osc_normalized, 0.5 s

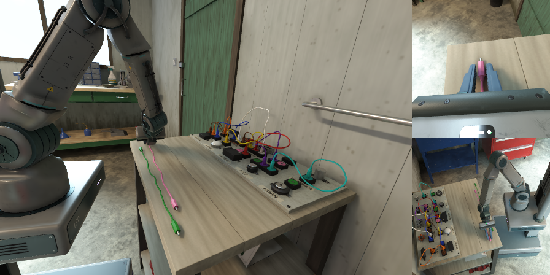R 334 316 17, -16 76 -63, 98 21 0, 18. Base. Camera 386 -521 318, 24 92 -31, 97 -23 7

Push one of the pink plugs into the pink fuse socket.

[0.000, 0.001, -0.004, -0.004, -0.003, 0.002, 1.00, 0.000, 0.000, 0.000]
